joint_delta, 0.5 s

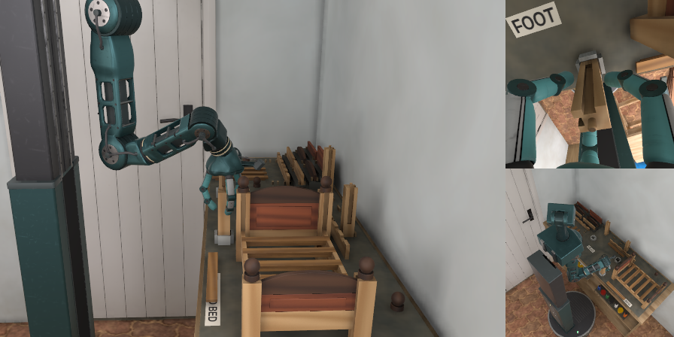R joints 28 -7 126 38 -100 122, 346 -63 115, 1 0 -100, -73 -69 0, 44, tips 0 -32 152, 26 15 152, -26 15 152. Torso joints 808. Base. Camera 298 -1215 580, 10 95 -30, 100 -10 2

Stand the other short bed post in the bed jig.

R500514531506465528507t500498500i504502500m497502500 B500500500
